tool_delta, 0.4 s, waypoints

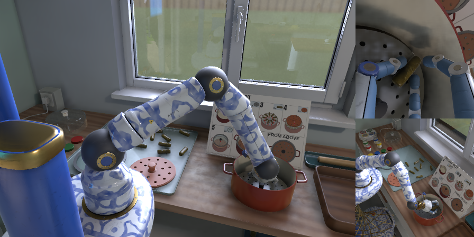R 350 661 833, 27 63 72, 92 -39 -1, 31, tips 0 -24 147, 20 12 147, -21 12 147. Base. Camera 702, 0 45 89, 100 -1 0

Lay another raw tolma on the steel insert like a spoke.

R552522456501501499505t500497500i502502500m498501500
